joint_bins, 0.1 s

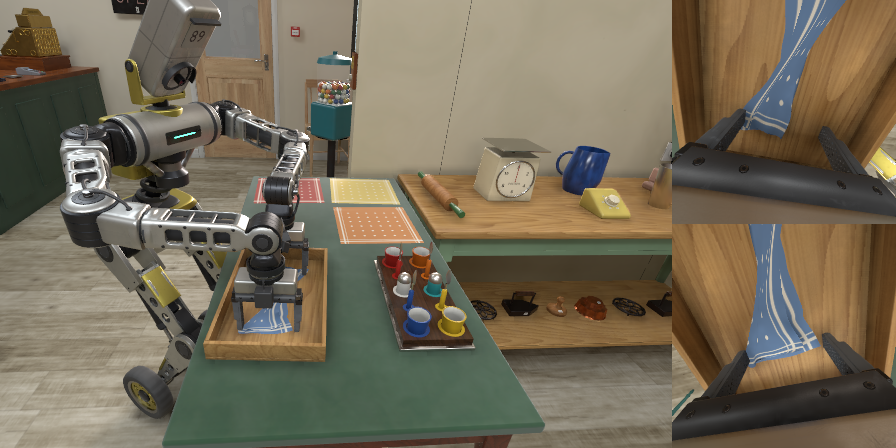R joints 81 36 -85 66 -96 87 -87, 558 -252 19, -1 0 -100, 89 46 0, 102. L joints 83 -4 -90 63 83 -87 5, 471 -79 19, 1 0 -100, -89 -46 0, 102. Torso joints 287. Base. Camera 909 -700 543, -38 80 -46, 89 45 4

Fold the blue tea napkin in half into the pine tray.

128 128 128 128 128 129 128 236 129 129 128 129 128 127 128 237 128 128 128 128
